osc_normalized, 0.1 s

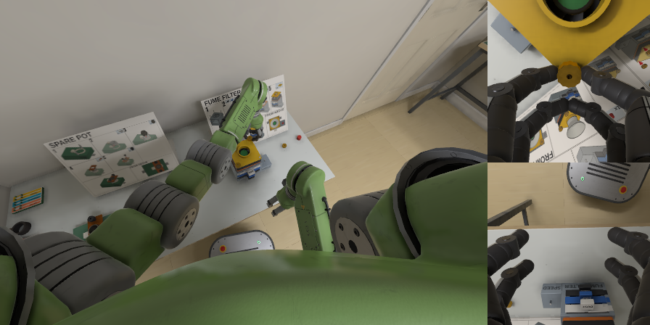R 233 -190 179, 0 0 -100, -26 97 0, 79, tips 18 -48 147, 18 47 146, -18 48 147, -18 -48 147. L 575 -126 158, 0 0 -100, 48 88 0, 19, tips 19 17 147, 18 -17 146, -18 -5 143, -18 6 142. Base. Camera 95 -11 856, 44 -7 -89, -17 -99 0

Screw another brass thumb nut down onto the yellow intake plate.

[0.000, 0.000, 0.000, 0.000, 0.000, 0.000, -0.26, 0.000, 0.000, 0.000, 0.000, 0.000, 0.000, 0.000, 0.000, 0.000, 0.000, 0.000, 0.000, -0.020, -0.014, -0.006, 0.005, 0.001, -0.350, 0.99, 0.000, 0.000, 0.000, 0.000, 0.000, 0.000, 0.000, 0.000, 0.000, 0.000, 0.000, 0.000, 0.000, 0.000, 0.000]
